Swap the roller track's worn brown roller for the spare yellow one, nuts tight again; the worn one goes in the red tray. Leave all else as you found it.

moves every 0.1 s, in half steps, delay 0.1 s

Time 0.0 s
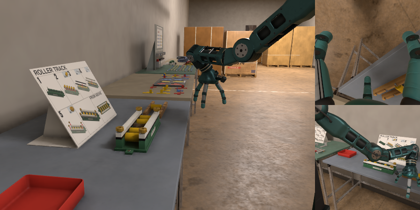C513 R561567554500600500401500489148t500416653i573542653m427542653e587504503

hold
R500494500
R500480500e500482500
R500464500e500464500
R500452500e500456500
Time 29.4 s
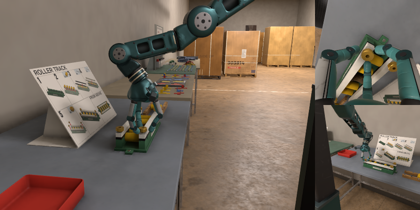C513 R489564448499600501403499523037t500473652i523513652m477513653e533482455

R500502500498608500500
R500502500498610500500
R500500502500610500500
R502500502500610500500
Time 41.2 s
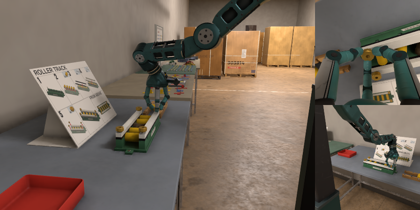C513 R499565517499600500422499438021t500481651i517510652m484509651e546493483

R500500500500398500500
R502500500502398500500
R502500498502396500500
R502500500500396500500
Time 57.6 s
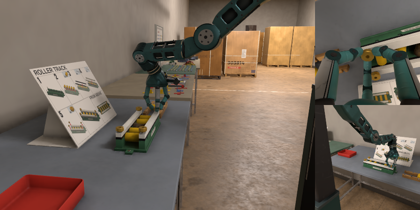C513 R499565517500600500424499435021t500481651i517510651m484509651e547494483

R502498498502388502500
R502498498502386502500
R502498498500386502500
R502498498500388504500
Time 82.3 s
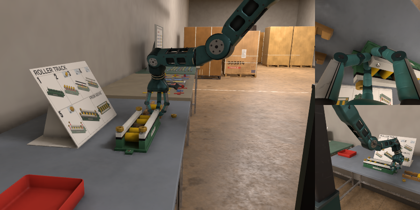C513 R500572522497598481486481403007t500499644i515509651m485509651e557500486

R500474498508500498500i474486483
R500474498508500498500i474486483
R500476498508500500500i474486483m526486482
R500480498506500500500i474486483m526486482
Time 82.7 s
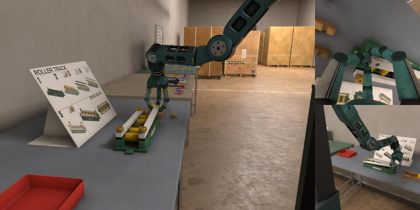C513 R500567522498599487485487402007t500499644i515509651m485509651e558502483

R502484498504500498500i474487483m526486483
Ri474487482m526486482
R502492500502502500500i474487482m526486482
R506492498502504500500i474487482m526486482
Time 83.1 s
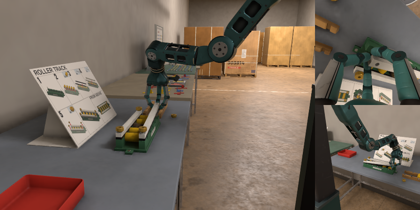C513 R500564522499600490485490402007t500498644i515509651m485509651e558503482

R510494498i474487482m526486482
R508494500500502500500i474487483m526486482
R504494500i474487483m526486482
Ri474487482m526487482
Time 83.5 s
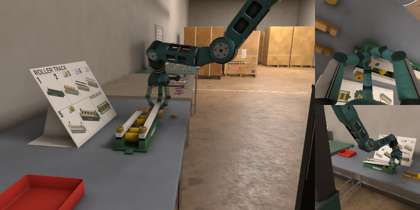C513 R501564521499600491483491402008t500498644i515509651m485509651e559503481

R500494500i474487482m526487482
R502494500i474487482m526487482
R506494498500502502500i474487482m526487482
R514494499500504502500i474487482m526487482
R520494497498506500500i474487483m526487482
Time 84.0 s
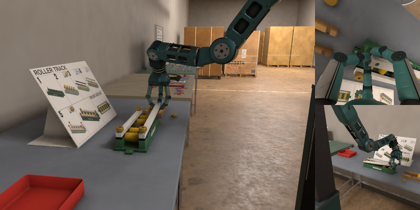C513 R502564521498600492482491402008t500498644i515509651m485509651e560504481

R524496495498508500500i474487483m526487482
R526502495498510500500i474487482m526487482
R532508493496514500500i474487482m526487482
R540516492494516502500i474487482m526487482
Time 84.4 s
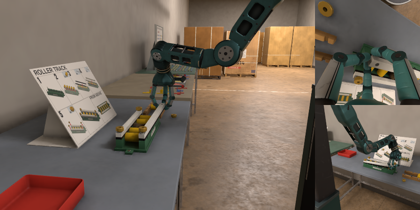C513 R507565520498600490476490404007t500498644i515509651m485509651e563506480

R544522490492516504500i474487483m527487482
R536526492490512504500i474487483m527487482
R524528495488510501500t500502499i474488483m527487482
R512526499490506502500i474488483m527487482
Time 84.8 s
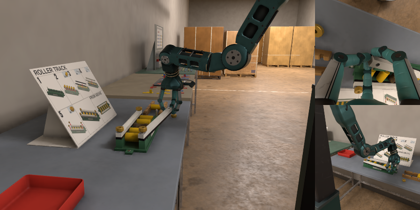C513 R515570518494599484466483407007t500499644i515509651m485509651e570509479

R504520500494502504500i474488483m527487482
R502514500496500502500i474488483m527487482
R502508500i474488483m527487482
R500502500498500500500i474488483m527487482
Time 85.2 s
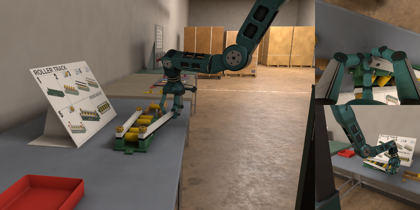C513 R516574518492598480465478409007t500499644i515509651m485509651e571510480

Ri473488483m527487482
R500500500i473488483m527487482
Ri473488483m527487482
Ri473488483m527487482
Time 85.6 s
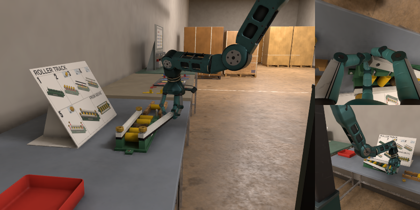C513 R516574518492597479465478409007t500499644i515509651m485509651e571509480

Ri473488483m527488482
Ri473488483m527488482
R502500500i473488482m527488482
Ri473488482m527488482
Ri473488482m527488482
Ri473488482m527488482
Rt500501499i476489484m525489484
Ri488495494m512495494
Rt500499500i500500501m500500501
Ri501500500m499500500
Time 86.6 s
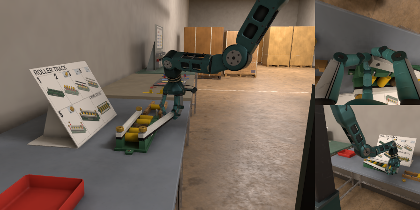C513 R516574518492598479465478409008t500499644i516509651m485509652e571509480

Rt500498500i501501499m499501499
Rt500497501i501500499m499501499
Rt500496500i502501499m497502499
Rt500483505i508505500m491505501
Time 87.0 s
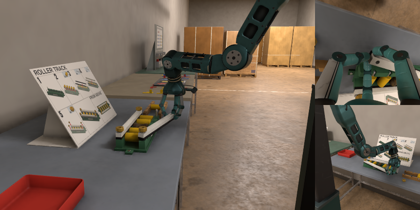C513 R516574518492598479465478409014t500496645i519511652m482510651e571509480

Rt500479506i512507500m491505501
Rt500481506i508505501m494503501
Rt500489503i502501500
Rt500494502i498499501
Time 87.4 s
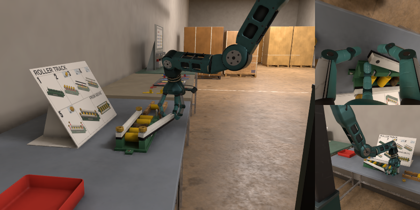C513 R516574518492598479465478409042t500474651i528516652m474515652e571509480

hold
hold
R500498500
R500490500
R500482500
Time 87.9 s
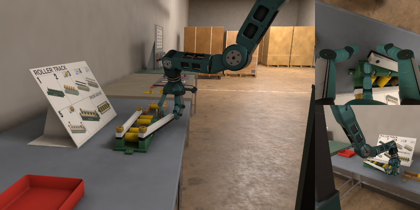C513 R516574518492598479465478409043t500470652i526515653m474515652e571509480

R500470500
R500456498
R495450484502496500500
R488450461504492500500
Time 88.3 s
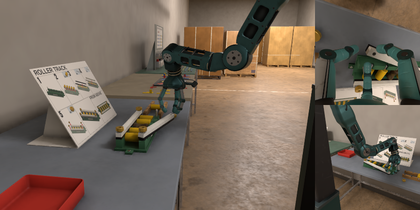C513 R516566518492598480465478409043t500470652i526515653m474515652e571510480

R481458433506490500500
R476474411506488498500
R472488399506488498500
R470496395508488500500
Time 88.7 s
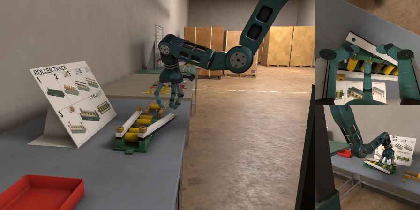C513 R512559502494598484472483406043t500470652i526515653m474515652e572511474

R470498395508488500500
R470500395506488498500
R470500397504488498500
R468498395506488498500
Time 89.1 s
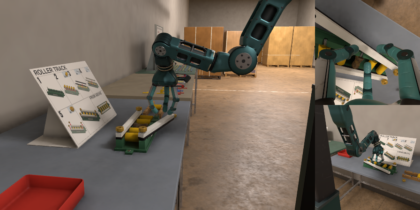C513 R505558480496599489481489403043t500470652i526515653m474515652e570511465

R468498395506486498500
R470498395506486498500
R470498397506488498500
R472498401506488498500
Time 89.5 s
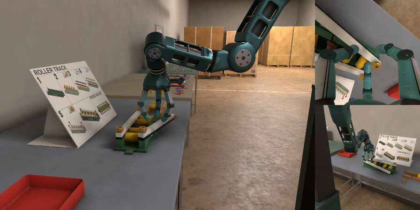C513 R499558457498600495490495401043t500470652i526515653m474515652e564508456

R474500411504490498500
R477500423504492498500
R483498439502492498500
R486498451502494500500
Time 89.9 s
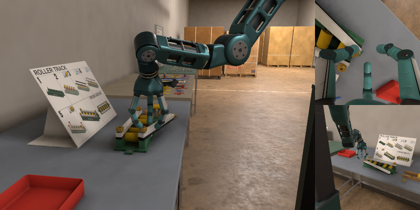C513 R494558439500600499497499400043t500470652i526515653m474515652e556502446

R490498464500496500500
R493498476500496500500
R497500486
hold
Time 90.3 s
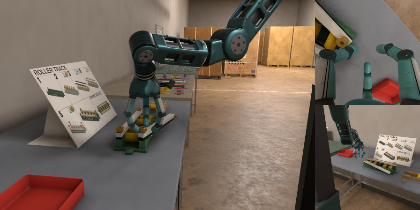C513 R492558432500600500501500400043t500470652i526515653m474515652e553498441

hold
hold
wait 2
B506500495
B520500485
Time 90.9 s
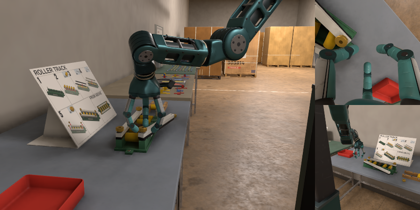C513 R492558432500600500501500400043t500470652i526515653m474515652e552498440

B535499472
B543498463
B542498464
B532499474
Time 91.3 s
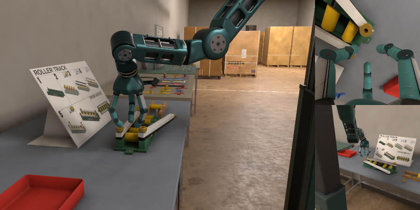C513 R475558444500600500493500400043t500470652i526515653m474515652e539498447

R506496500 B515499486
hold
R518490493502500502500
hold
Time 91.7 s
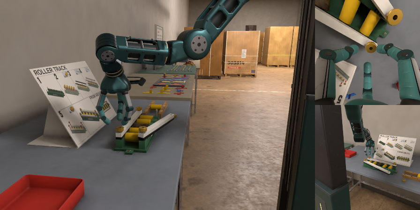C513 R468558451500600499489499401043t500470652i526515653m474515652e530498453

hold
hold
hold
hold
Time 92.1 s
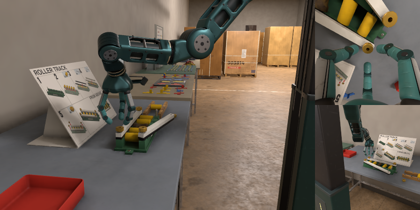C513 R469558451500600500490500401043t500470652i526515653m474515652e530498452

hold
R506504498500516500500 B500500500
R502516500500532500500
R498526500500544498500
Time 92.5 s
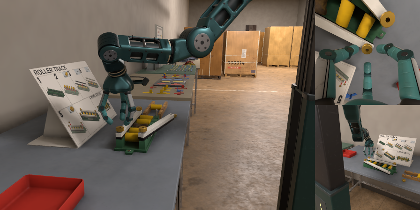C513 R470559450500600500482500402043t500470652i526515653m474515652e529497452

R496530500500550498500
R500524500500546498500
R504516500500542500500
R502506500500560500500
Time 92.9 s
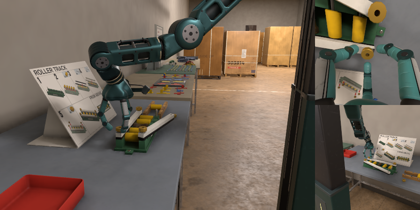C513 R469564450501600500450501413043t500470652i526515653m474515652e522491452

R500502500500580500500
R498500500500576500500
R502498502500560500500
R504496502500548500500e477472513
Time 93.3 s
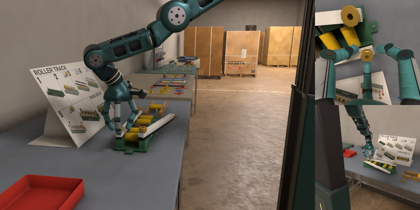C513 R469565450501600500414500449043t500470652i526515653m474515652e512478453

R504498502500536500500
R502496500500520500500
hold
hold
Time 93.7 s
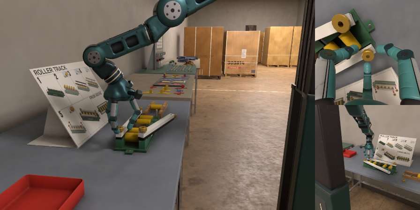C513 R470565450500600500405500469043t500470652i526515653m474515652e509474455

hold
hold
Rt500504500i496498500m503498500
Rt500509500i495497500m508495500
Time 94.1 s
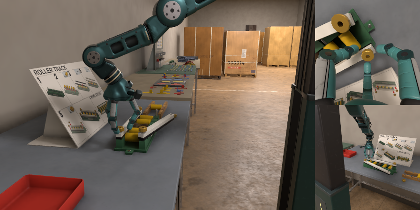C513 R470565450501600500405501469043t500470652i526515653m474515652e509474455

Rt500507500i495497500m509495500
Rt500505500i495497500m504498500
Rt500503500i495497500
Rt500503499i495497498m505497498
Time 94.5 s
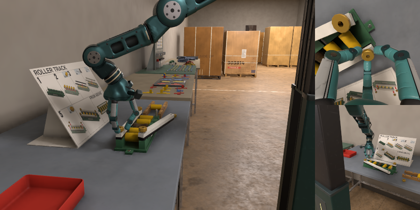C513 R470565450501600500405500469028t500479652i520512653m481511653e509474455

Rt500507496i490494494m511493494
Rt500510495i486492492m516491492
R500500500500494500500t500507497i489494494m513493494e508516498
R500500500500476502500t500510496i485492492m517490491e528542497
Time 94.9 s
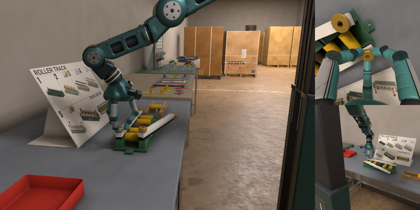C513 R470565450501600500405500469022t500482651i517510651m483510652e509474455

R500498500500458502500t500511495i484491491m517490490
R502498500500450502500t500512494i483490490m518490490
R500500500500448502500
R500500500500430502500
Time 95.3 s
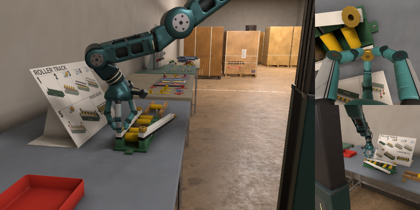C513 R470565450499600499419499442021t500482651i517510651m483510652e515483454

R498498498502408502500
R498500498502396500500
R498500498502392498500
R498500498500392500500
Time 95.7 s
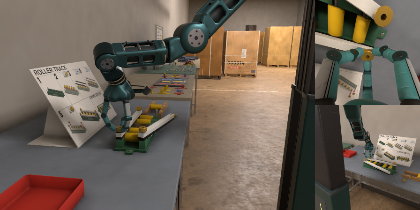C513 R470565450500600500473500404021t500482651i517510651m483510652e526494452

R500500498500392500500
R500500498500394502500
R500500498500394502500
R500500498498392500500
